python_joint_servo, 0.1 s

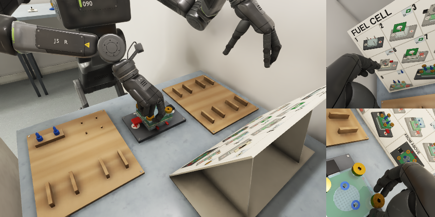R joints 79 29 -97 95 51 -52 51, 516 -34 61, -1 0 -100, 87 49 -1, 27, tips 14 25 124, 24 68 126, 6 67 126, -10 42 57, -22 41 52. L joints 66 23 -37 82 25 -100 44, 618 224 235, 0 -1 -100, -94 -33 0, 96, tips 15 12 123, 21 -106 124, 4 -106 125, -13 -107 122, -28 -105 102. Torso joints 356. Base. Camera 889 -250 446, -63 45 -64, 56 83 3
right.servo_j([1.383, 0.504, -1.691, 1.664, 0.882, -0.915, 0.895])
right.gripper.move(0.027)
right.move_thumb(0.014, 0.025, 0.124)
right.move_index(0.024, 0.068, 0.126)
right.move_middle(0.006, 0.067, 0.126)
right.move_ring(-0.010, 0.042, 0.057)
right.move_little(-0.022, 0.041, 0.052)
left.servo_j([1.155, 0.409, -0.644, 1.424, 0.443, -1.747, 0.767])
left.gripper.move(0.096)
left.move_thumb(0.015, 0.012, 0.123)
left.move_index(0.021, -0.106, 0.124)
left.move_middle(0.004, -0.106, 0.125)
left.move_ring(-0.013, -0.107, 0.122)
left.move_little(-0.028, -0.105, 0.102)
torso.move(0.356)
base.move(0.000, 0.000, 0.000)

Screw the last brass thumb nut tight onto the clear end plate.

right.servo_j([1.414, 0.528, -1.722, 1.577, 1.215, -0.719, 0.354])
right.move_ring(-0.010, 0.041, 0.063)
right.move_little(-0.022, 0.041, 0.055)
left.servo_j([1.155, 0.408, -0.644, 1.423, 0.443, -1.746, 0.767])
left.move_ring(-0.013, -0.106, 0.122)
